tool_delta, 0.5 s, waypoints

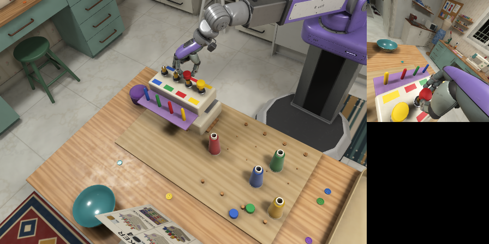R -74 768 759, -1 99 -17, -100 0 7, 24, tips 14 29 122, 23 67 123, 6 68 123, -8 28 64, -17 31 56. Base. Camera 1037, -9 81 58, 99 11 0

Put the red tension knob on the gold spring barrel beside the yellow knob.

R499499507500500500485t501517494i499491498m500491497r500500499l500500501 B500500500
